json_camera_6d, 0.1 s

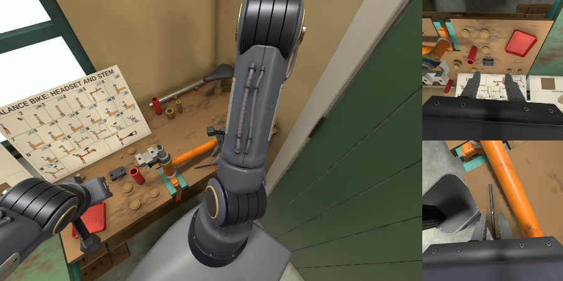R 17 65 768, -41 58 70, -22 -81 54, 20. L -286 137 496, -21 19 96, -86 42 -28, 45. Base. Camera 1512, 0 -55 -83
{"right": {"position": [0.017, 0.065, 0.768], "rotation": [-0.884, -0.070, -0.463, -0.218, -0.815, 0.538], "gripper": 0.020}, "left": {"position": [-0.286, 0.137, 0.496], "rotation": [0.454, 0.888, -0.075, -0.865, 0.419, -0.276], "gripper": 0.045}, "base": [0.000, 0.000, 0.000]}

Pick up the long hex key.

{"right": {"position": [0.016, 0.067, 0.771], "rotation": [-0.883, -0.070, -0.463, -0.218, -0.814, 0.538], "gripper": 0.020}, "left": {"position": [-0.286, 0.137, 0.496], "rotation": [0.454, 0.888, -0.075, -0.865, 0.419, -0.276], "gripper": 0.045}, "base": [0.000, 0.000, 0.000]}
